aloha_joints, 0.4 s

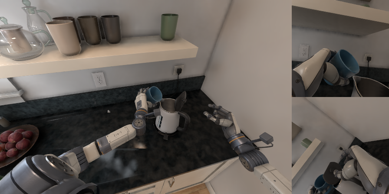R joints 47 35 -70 75 -139 -21 -72, 575 -16 310, 16 98 8, 99 -16 3, 26, tips 15 18 124, 15 75 125, 6 44 74, -10 40 66, -22 39 59. L joints 10 34 -28 97 -55 -50 134, 570 282 256, 90 -5 -44, -33 -75 -58, 83, tips 15 0 125, 21 -101 126, 4 -96 125, -13 -98 122, -27 -95 107. Torso joints 823. Camera 113 43 707, 65 39 -66, 51 -86 0
[0.181, 0.598, -0.480, 1.686, -0.962, -0.878, 2.334, 0.87, 0.015, 0.000, 0.125, 0.021, -0.101, 0.126, 0.004, -0.096, 0.125, -0.013, -0.098, 0.122, -0.027, -0.095, 0.107, 0.823, 0.619, -1.228, 1.303, -2.418, -0.368, -1.261, 0.27, 0.015, 0.018, 0.124, 0.015, 0.075, 0.125, 0.006, 0.044, 0.074, -0.010, 0.040, 0.066, -0.022, 0.039, 0.059, 0.823]

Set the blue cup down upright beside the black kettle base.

[0.051, 0.617, -0.367, 1.596, -1.011, -0.630, 2.714, 0.71, 0.015, -0.029, 0.123, 0.021, -0.094, 0.127, 0.004, -0.085, 0.125, -0.012, -0.093, 0.123, -0.027, -0.096, 0.107, 0.821, 0.620, -1.227, 1.305, -2.418, -0.367, -1.262, 0.27, 0.016, 0.019, 0.124, 0.015, 0.075, 0.125, 0.006, 0.043, 0.074, -0.010, 0.040, 0.066, -0.021, 0.039, 0.059, 0.823]
